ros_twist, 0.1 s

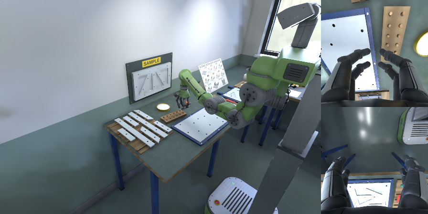R 149 -601 129, 0 0 -100, 0 100 0, 126, tips 18 -74 147, 18 74 147, -18 74 147, -18 -74 147. L 582 103 128, 0 0 -100, 99 -13 0, 19, tips 18 18 147, 18 -17 147, -18 -17 147, -18 17 147. Base. Camera -156 995 809, 64 -58 -51, -67 -74 0

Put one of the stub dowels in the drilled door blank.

right_twist: {linear: {x: 0.000, y: 0.000, z: 0.000}, angular: {x: 0.00, y: 0.00, z: 0.00}}
right_gripper: {position: 0.126}
right_thumb: {thumb_x: 0.000, thumb_y: 0.000, thumb_z: 0.000}
right_index: {index_x: 0.000, index_y: 0.000, index_z: 0.000}
right_middle: {middle_x: 0.000, middle_y: 0.000, middle_z: 0.000}
right_ring: {ring_x: 0.000, ring_y: 0.000, ring_z: 0.000}
left_twist: {linear: {x: 0.043, y: -0.066, z: -0.068}, angular: {x: 0.00, y: 0.00, z: 0.00}}
left_gripper: {position: 0.019}
left_thumb: {thumb_x: 0.000, thumb_y: 0.000, thumb_z: 0.000}
left_index: {index_x: 0.000, index_y: 0.000, index_z: 0.000}
left_middle: {middle_x: 0.000, middle_y: 0.000, middle_z: 0.000}
left_ring: {ring_x: 0.000, ring_y: 0.000, ring_z: 0.000}
cmd_vel: {linear: {x: 0.000, y: 0.000}, angular: {z: 0.00}}
